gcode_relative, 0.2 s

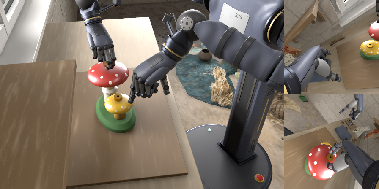R 540 -146 219, 1 1 -100, 5 100 1, 34, tips 15 23 124, 24 71 125, 6 71 125, -10 40 66, -22 39 59. L 541 139 275, 0 0 -100, -98 18 0, 62, tips 15 7 124, 15 -97 126, 6 -43 74, -10 -40 66, -22 -39 60. Base. Camera 859 674 793, -38 -67 -64, -87 50 -1

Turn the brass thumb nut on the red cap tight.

T1 G91 G1 X-0.4 Y0.1 Z-0.3 A-0.4 B0.0 C23.0 S33.4
T2 G91 G1 X0.0 Y0.0 Z0.0 A0.0 B0.0 C0.0 S62.0
